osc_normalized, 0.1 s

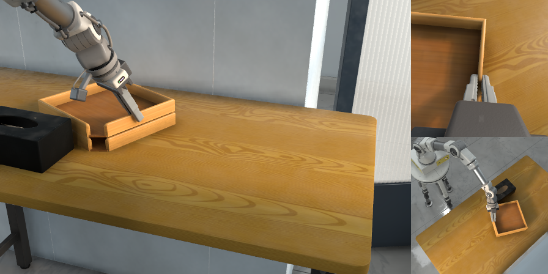R 735 80 61, 45 -22 -87, -44 -90 0, 7. Camera -216 -377 537, 85 26 -45, 30 -95 1

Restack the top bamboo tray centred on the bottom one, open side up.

[-0.003, -0.001, -0.005, 0.000, 0.000, 0.000, 1.00]
